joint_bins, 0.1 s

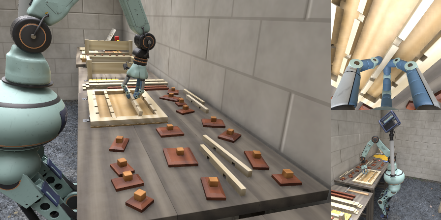R joints -15 29 118 3 36 11, 349 115 46, -19 2 -98, 98 1 -19, 7, tips 0 -17 145, 5 7 142, -6 7 141. Torso joints 270. Base. Camera 129 -1072 388, 29 90 -32, 96 -29 4

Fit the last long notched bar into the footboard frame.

129 128 128 128 127 127 0 128 128 128 128 128 128 128 128 128 128 128 128 128
